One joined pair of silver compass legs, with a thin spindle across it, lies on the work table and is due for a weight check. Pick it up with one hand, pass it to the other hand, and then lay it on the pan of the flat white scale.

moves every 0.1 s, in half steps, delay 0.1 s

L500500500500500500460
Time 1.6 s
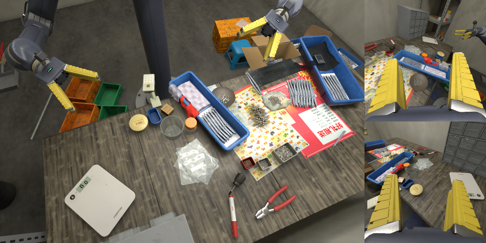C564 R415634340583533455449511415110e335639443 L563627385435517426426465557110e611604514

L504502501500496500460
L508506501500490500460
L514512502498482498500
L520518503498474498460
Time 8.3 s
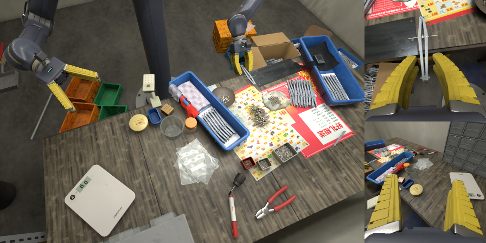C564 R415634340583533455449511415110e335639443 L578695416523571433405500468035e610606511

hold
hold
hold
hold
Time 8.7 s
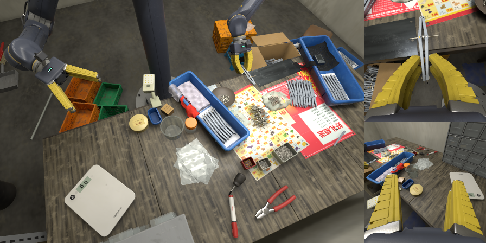C564 R415634340583533455449511415110e335639443 L578695416523570433405500468016e610606511

hold
hold
hold
hold
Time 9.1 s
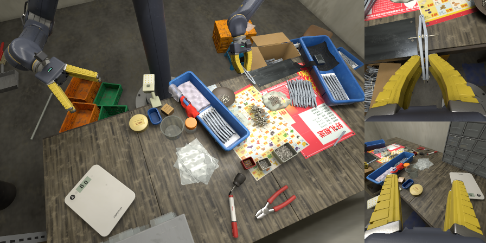C564 R415634340583533455449511415110e335639443 L578695416523570433405500468014e610606511

hold
hold
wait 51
R512498502498496502460 L498490500500506498500
R528496504493490503460 L496474497501512496500
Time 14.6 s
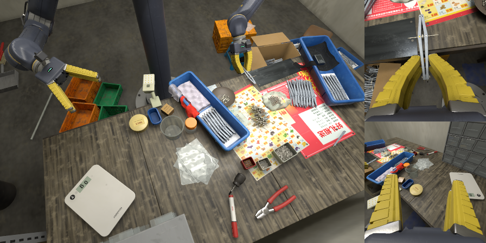C564 R415634340583533455449511415110e335639443 L578695416523570433405500468014e610606511

R546494505489482506460 L491452491497520491500
R560494507487478508500 L484438485496526489500
R571494509484474510500 L477430478494532487500
R577494512482472511460 L470430473494534485500
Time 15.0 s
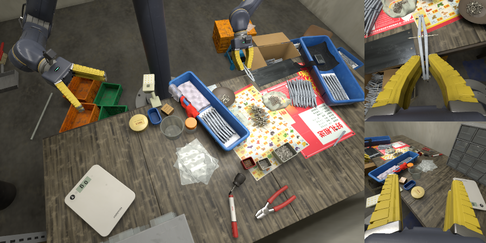C564 R424633341586533462458503409104e335638437 L576687414518568429402505480013e613600512

R577496512482470511460 L462432468494534485500
R577498512482470511460e513494429 L455436461494534485500
R575500509482470511469e519496428 L450442456494536485500
R575500511482470511500e521494426 L445448451494536487500
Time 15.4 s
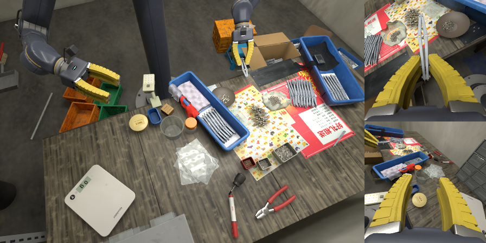C564 R440632343590536475478488403052e337637423 L568672408507564424401516504013e616594509

R575502511480470511500e523492427 L437454448496534487500
R575504511482470511500e529492426 L432456443496534485500
R573508511482470511500 L427462436494534485500
R573508511482470511500 L421468433494534487500
